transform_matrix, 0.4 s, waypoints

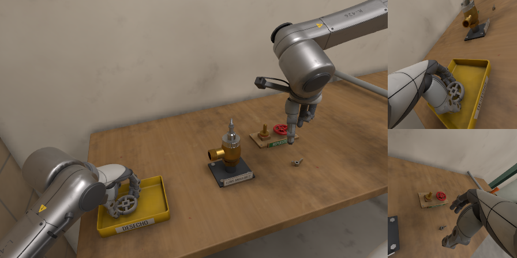R 495 -121 138, 0 1 -100, 66 -75 -1, 72, tips 11 3 134, 25 92 135, 6 91 135, -11 43 71. L 501 349 28, 0 0 -100, -77 64 0, 52, tips 13 -17 134, 25 -85 136, 7 -85 135, -11 -46 61. Base. Camera 57 262 510, 81 -20 -55, -29 -96 -7
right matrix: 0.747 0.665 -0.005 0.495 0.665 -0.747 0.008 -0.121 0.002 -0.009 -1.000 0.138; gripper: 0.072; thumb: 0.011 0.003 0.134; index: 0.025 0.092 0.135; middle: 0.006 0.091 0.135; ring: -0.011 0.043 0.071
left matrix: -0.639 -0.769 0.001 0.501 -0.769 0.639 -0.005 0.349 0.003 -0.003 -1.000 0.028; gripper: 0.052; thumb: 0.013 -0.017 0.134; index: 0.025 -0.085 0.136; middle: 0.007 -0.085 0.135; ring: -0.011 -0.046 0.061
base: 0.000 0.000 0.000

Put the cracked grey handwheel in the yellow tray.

right matrix: 0.994 -0.108 -0.004 0.504 -0.108 -0.994 -0.002 -0.087 -0.004 0.002 -1.000 0.182; gripper: 0.062; thumb: 0.012 0.009 0.134; index: 0.025 0.087 0.136; middle: 0.006 0.087 0.135
left matrix: -0.639 -0.769 0.003 0.501 -0.769 0.639 -0.005 0.349 0.002 -0.006 -1.000 0.020; thumb: 0.013 -0.016 0.134; index: 0.026 -0.086 0.135; middle: 0.007 -0.086 0.135; ring: -0.011 -0.045 0.061
base: 0.000 0.001 -0.001
